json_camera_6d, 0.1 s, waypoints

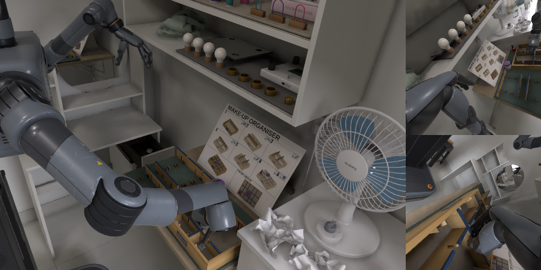R 17 303 1071, 25 62 75, -67 -45 60, 0, tips 17 38 123, 24 54 124, 6 52 125, -14 43 56. L -271 -279 1261, -6 84 53, -100 -5 -4, 96, tips 17 13 122, 29 -106 123, 6 -107 125, -18 -107 121. Base. Camera 1669, 6 -84 -54
{"right": {"position": [0.017, 0.303, 1.071], "rotation": [-0.702, 0.648, -0.296, -0.666, -0.449, 0.596], "gripper": 0.000, "thumb": [0.017, 0.038, 0.123], "index": [0.024, 0.054, 0.124], "middle": [0.006, 0.052, 0.125], "ring": [-0.014, 0.043, 0.056]}, "left": {"position": [-0.271, -0.279, 1.261], "rotation": [0.004, 0.534, -0.846, -0.998, -0.048, -0.035], "gripper": 0.096, "thumb": [0.017, 0.013, 0.122], "index": [0.029, -0.106, 0.123], "middle": [0.006, -0.107, 0.125], "ring": [-0.018, -0.107, 0.121]}, "base": [0.000, 0.000, 0.000]}

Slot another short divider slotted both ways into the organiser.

{"right": {"position": [0.017, 0.304, 1.071], "rotation": [-0.704, 0.645, -0.298, -0.664, -0.449, 0.597], "gripper": 0.004, "thumb": [0.017, 0.035, 0.123], "index": [0.024, 0.057, 0.124], "middle": [0.006, 0.055, 0.125], "ring": [-0.013, 0.042, 0.056]}, "left": {"position": [-0.271, -0.279, 1.261], "rotation": [0.016, 0.533, -0.846, -0.998, -0.041, -0.044], "gripper": 0.096, "thumb": [0.017, 0.013, 0.122], "index": [0.029, -0.106, 0.123], "middle": [0.006, -0.107, 0.125], "ring": [-0.018, -0.107, 0.121]}, "base": [0.000, 0.000, 0.000]}
